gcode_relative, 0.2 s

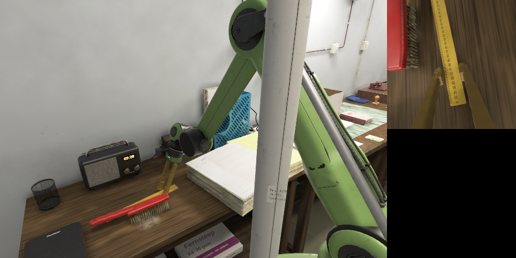R 376 597 18, -34 29 -90, 64 76 0, 30. Camera -346 244 632, 88 25 -40, 25 -97 -5

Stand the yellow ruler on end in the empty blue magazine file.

G91 G1 X3.7 Y4.0 Z-0.9 A-0.1 B-0.4 C-3.8 S27.0
